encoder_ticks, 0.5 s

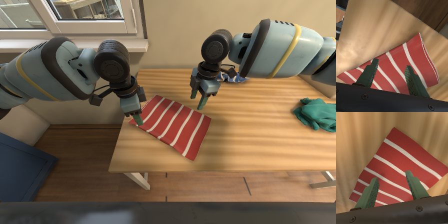R joints 133 29 -100 93 103 -83 -45, 542 -119 922, 0 7 -100, -96 -28 -2, 55. L joints 121 34 -83 112 92 -93 4, 469 108 920, 4 -7 -100, 96 28 2, 55. Torso joints 352. Base. Head 0 50. Camera 210 -1 1248, 64 0 -77, 0 -100 0
3567,2383,915,3102,3217,1106,1539,55,3429,2436,1108,3319,3089,994,2095,55,352,0,0,2048,2048,2616

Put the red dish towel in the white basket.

3544,2293,927,2931,3236,1069,1251,55,3432,2385,1107,3327,3088,989,2362,55,352,0,0,2048,2048,2616
